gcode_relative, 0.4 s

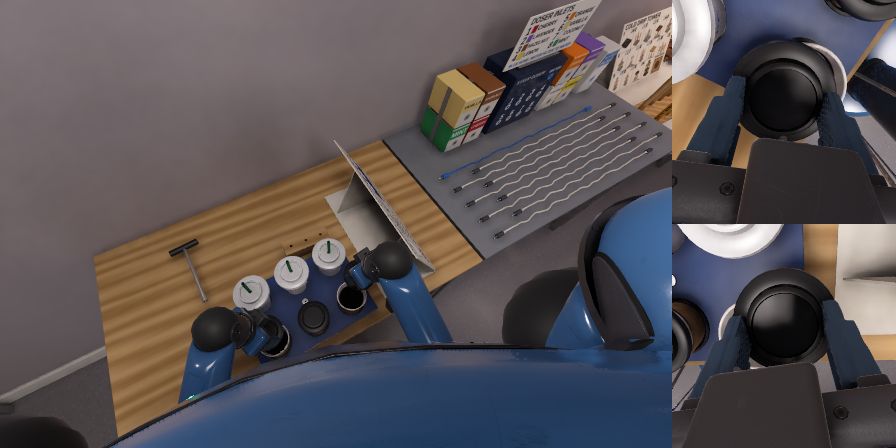R 337 -143 169, 29 11 -95, 37 -93 1, 58. L 258 123 143, 11 -16 -98, -83 -56 0, 58. Base. Head -14 60. Camera 94 -16 884, 48 -12 -87, -25 -97 0

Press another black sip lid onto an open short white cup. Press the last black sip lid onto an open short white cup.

T1 G91 G1 X-23.5 Y5.4 Z-21.4 A0.5 B-0.7 C3.5 S51.7
T2 G91 G1 X0.0 Y0.0 Z0.0 A0.0 B0.0 C0.0 S51.5
